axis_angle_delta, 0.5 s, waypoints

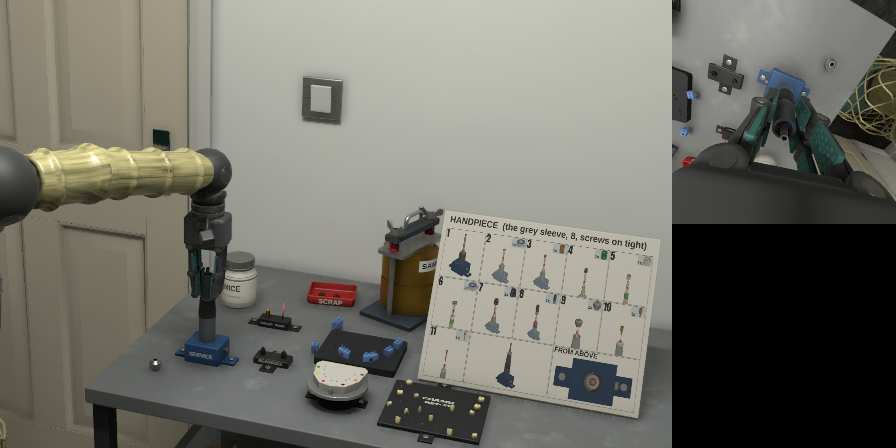R 625 -216 157, 0 0 -100, -94 34 0, 24. Base. Camera 561 -1902 896, 17 93 -34, 99 -16 5

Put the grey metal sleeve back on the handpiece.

position: 0.0 0.0 -0.1; rotation: 0.00 0.00 1.00 15.2; gripper: 3.9
base: 0.0 0.0 0.0
